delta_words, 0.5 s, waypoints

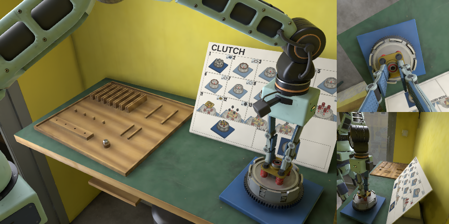R 228 479 524, 0 100 0, -74 0 68, 25. Base. Camera 610, -3 54 84, 100 6 0

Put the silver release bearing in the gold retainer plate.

R left 1 down 3 away 1 ccw 1 close 4 B500500500
